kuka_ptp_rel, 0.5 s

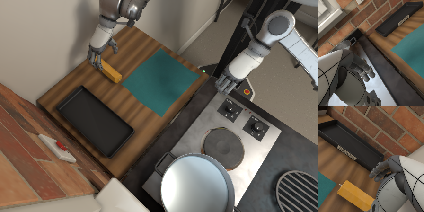R joints 7 44 0 107 32 -75 24, 583 -507 963, -1 0 -100, 99 -16 -1, 80, tips 11 4 134, 25 100 136, 6 101 135, -11 102 131. L joints 50 26 -75 132 18 -103 84, 467 -34 1022, 0 0 -100, -97 24 0, 46, tips 13 -20 134, 25 -82 136, 6 -82 135, -11 -82 131. Torso joints 854. Base. Camera 891 -66 1620, -33 -20 -92, -52 85 0

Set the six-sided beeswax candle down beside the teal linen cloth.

R: PTP_REL {A1 -0.08, A2 -0.58, A3 -0.24, A4 -3.23, A5 -0.70, A6 2.60, A7 -0.83}
R: GRIP(85.2)
R: SET_middle({middle_x 0.0, middle_y 1.7, middle_z 0.0})
L: PTP_REL {A1 -0.89, A2 -5.89, A3 -6.77, A4 -0.52, A5 -4.92, A6 -1.42, A7 2.11}
L: GRIP(37.5)
L: SET_thumb({thumb_x -0.8, thumb_y 1.4, thumb_z 0.1})
L: SET_index({index_x 0.0, index_y 0.8, index_z 0.0})
L: SET_middle({middle_x 0.0, middle_y 4.0, middle_z 0.0})
L: SET_ring({ring_x 0.0, ring_y 4.7, ring_z 0.0})
